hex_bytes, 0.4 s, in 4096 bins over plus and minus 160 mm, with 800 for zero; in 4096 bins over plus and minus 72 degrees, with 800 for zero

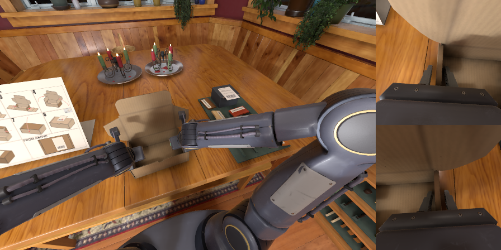R -31 501 378, -20 82 53, 93 -1 37, 30. L -227 500 303, -20 83 53, 94 0 35, 30. Base. Head -17 46. Camera 1298, 0 72 69, 100 0 0

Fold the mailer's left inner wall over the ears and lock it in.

8EA8016C1800800800BA88E87FB6BC800800800BA0800800800800800
